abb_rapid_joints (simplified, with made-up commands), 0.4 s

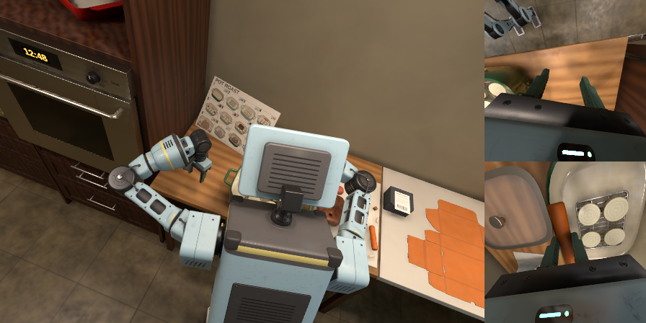R joints 122 21 -81 98 90 -101 0, 500 -64 1017, 10 -3 -99, -97 23 -10, 25. L joints 124 69 -78 125 105 -108 24, 380 329 1031, -6 4 -100, 56 83 0, 60. Torso joints 402. Base. Camera -362 202 2081, 63 -5 -77, 11 -98 15
T_ROB_R: MoveAbsJ [122.3,21.3,-80.9,97.7,90.3,-100.5,-0.4], v10, fine, tool0;
T_ROB_R: g_MoveTo 24.6;
T_ROB_L: MoveAbsJ [124.4,69.4,-78.0,124.6,105.0,-107.8,23.7], v10, fine, tool0;
T_ROB_L: g_MoveTo 59.9;
Set_torso [401.5];
Set_base [0.0,0.0,0.0];

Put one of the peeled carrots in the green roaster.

T_ROB_R: MoveAbsJ [121.2,15.7,-83.6,95.0,88.3,-97.6,3.0], v150, fine, tool0;
T_ROB_R: g_MoveTo 22.3;
T_ROB_L: MoveAbsJ [124.5,69.4,-77.9,124.6,105.0,-107.8,23.7], v10, fine, tool0;
